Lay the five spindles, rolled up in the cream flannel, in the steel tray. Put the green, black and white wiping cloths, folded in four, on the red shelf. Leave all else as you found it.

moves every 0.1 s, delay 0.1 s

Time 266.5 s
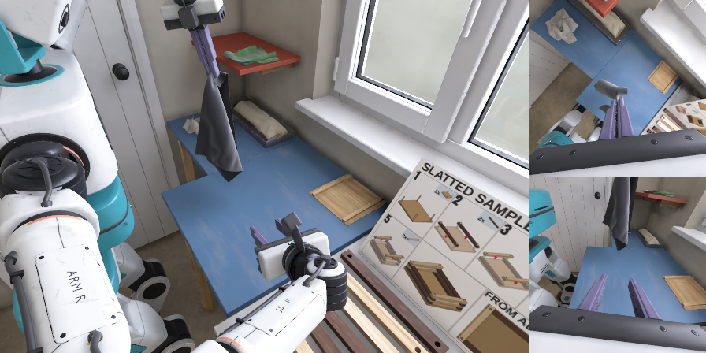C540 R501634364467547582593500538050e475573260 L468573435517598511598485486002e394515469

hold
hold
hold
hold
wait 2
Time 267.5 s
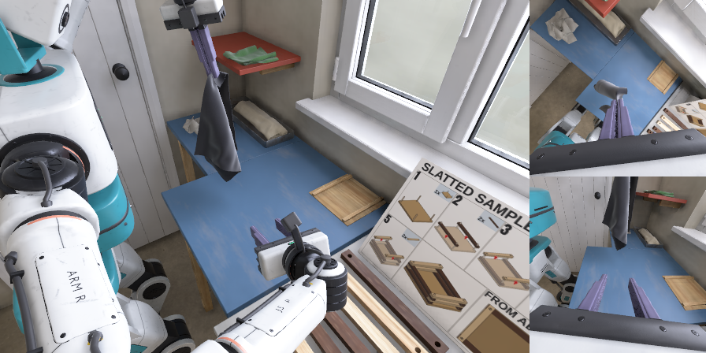C540 R501634364467547582593500538050e475573260 L468573435517598511598485486002e394515469

hold
R500498504500501500500 L502500502500496499500
R500495508500502500500 L503500504499493499500
R499492512501503500500 L505500506498490499500
R500491514501504500500 L506500507497487498500
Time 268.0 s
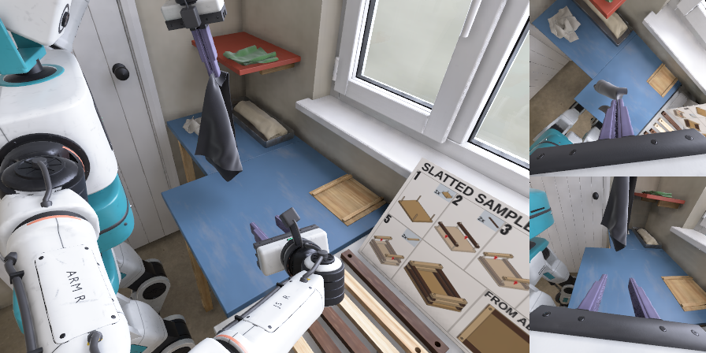C540 R501633366468547582593500536050e475573260 L469573436517598512598484491002e394515469

R500491515500504501500 L506500508497486498500
R500490515500504500500 L506499508498486498500
R499490515501504500500 L506500508498486498500e499496496
R499491515501504500500 L506500508498486498500
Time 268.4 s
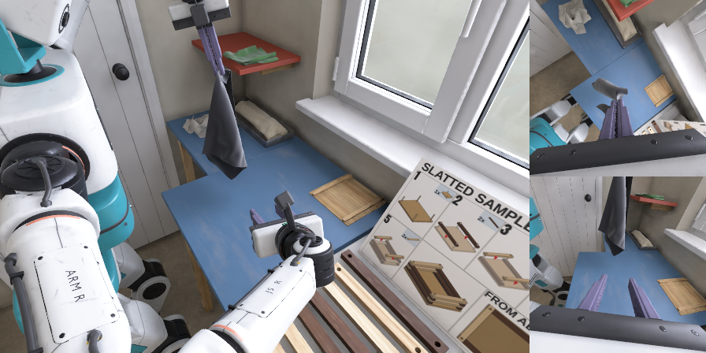C540 R500629373473546585595500530050e475573260 L472573440518598511597481514002e394515469

R500491515500504500500 L506499508498486498500
R500490515500503500500 L506500508497486498500
R500490515501503500500 L506500508497486498500
R499491515501504500500 L506500508497486498500
